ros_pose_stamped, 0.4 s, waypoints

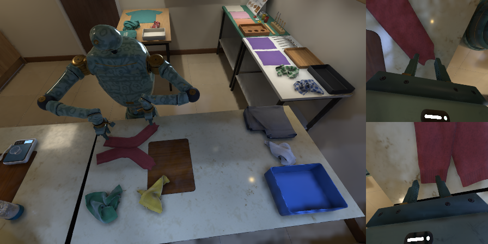R 434 -105 54, 0 0 -100, 100 9 0, 42. L 321 180 57, 1 0 -100, -100 -8 -1, 40. Base. Camera 1048 407 981, -61 0 -79, 1 100 -1
right_pose: {position: {x: 0.4341, y: -0.1048, z: 0.0536}, orientation: {x: -0.675, y: -0.738, z: -0.002, w: 0.000}}
right_gripper: {position: 0.0424}
left_pose: {position: {x: 0.3212, y: 0.1797, z: 0.0569}, orientation: {x: -0.735, y: 0.678, z: -0.002, w: 0.004}}
left_gripper: {position: 0.0399}
base: {forward: 0.0000, left: 0.0000, turn_left: 0.000}

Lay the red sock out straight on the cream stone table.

right_pose: {position: {x: 0.4322, y: -0.0997, z: 0.0160}, orientation: {x: -0.675, y: -0.738, z: -0.002, w: 0.000}}
left_pose: {position: {x: 0.3140, y: 0.1707, z: 0.0200}, orientation: {x: -0.734, y: 0.677, z: 0.036, w: 0.036}}
base: {forward: 0.0000, left: -0.0003, turn_left: 0.000}
